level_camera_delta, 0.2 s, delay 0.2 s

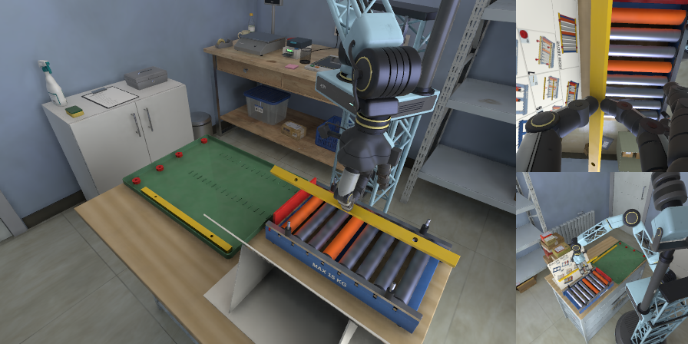R 206 441 489, -1 100 -1, 67 2 75, 2, tips 0 -17 174, 30 97 176, 0 7 174, -30 103 173. Base. Camera 715, 0 60 80, 100 0 0

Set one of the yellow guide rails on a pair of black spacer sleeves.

R501583500500499500499t500512495i500500500m500484492r500504497 B500500500
